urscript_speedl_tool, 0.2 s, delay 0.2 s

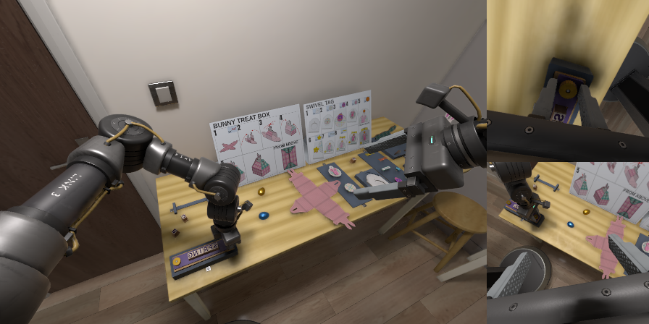R 240 275 259, -47 79 40, 48 -15 86, 110. L -52 659 286, 0 100 0, 44 0 -90, 31. Base. Camera 721, 0 70 71, 100 0 0

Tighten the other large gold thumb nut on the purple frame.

speedl(in_tool([0.000, 0.000, 0.000, 0.00, 0.00, 0.00]), a=5) # right
rq_move(0) # right
speedl(in_tool([0.000, 0.000, 0.000, -0.01, 0.00, -2.09]), a=5) # left
rq_move(182) # left
set_base([0.000, 0.000, 0.00])
